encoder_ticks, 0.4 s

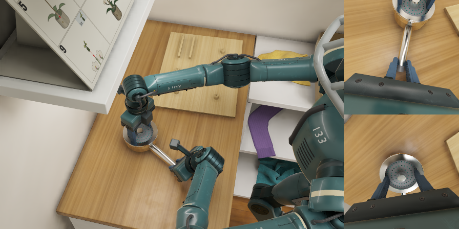R joints 76 -5 -63 34 -121 94 52, 604 -25 56, 0 0 -100, -29 -96 1, 66. L joints 87 32 -113 117 -141 58 80, 460 45 22, 53 -25 -81, -43 -90 0, 22. Torso joints 395. Base. Camera 283 620 1077, 19 -58 -80, -95 -31 0
2914,1988,1330,2437,670,3115,2638,66,3040,2408,765,3379,439,2707,2961,22,395,0,0,2048

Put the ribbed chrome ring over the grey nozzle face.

2896,1974,1393,2429,601,3132,3185,73,3039,2407,765,3378,438,2707,2961,0,396,0,0,2048
